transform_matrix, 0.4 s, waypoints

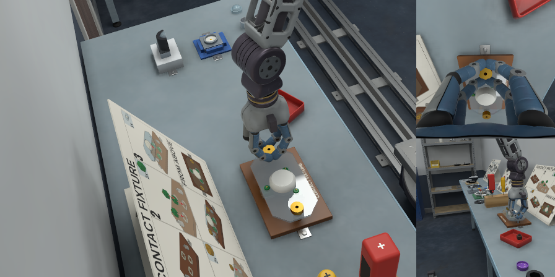R 731 133 55, 0 1 -100, -100 0 0, 0, tips 19 -5 146, 18 6 146, -18 5 146, -18 -6 146. Base. Camera 940 869 924, -8 -68 -72, -95 28 -16
matrix: -0.005 -1.000 0.000 0.731 -1.000 0.005 0.005 0.133 -0.005 0.000 -1.000 0.055; gripper: 0.000; thumb: 0.019 -0.005 0.146; index: 0.018 0.006 0.146; middle: -0.018 0.005 0.146; ring: -0.018 -0.006 0.146
base: 0.000 0.000 0.000

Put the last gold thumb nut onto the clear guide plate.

matrix: -0.040 -0.999 0.000 0.730 -0.999 0.040 0.006 0.133 -0.006 0.000 -1.000 0.052; thumb: 0.019 0.003 0.142; index: 0.018 -0.005 0.141; middle: -0.018 -0.006 0.141; ring: -0.018 0.005 0.141
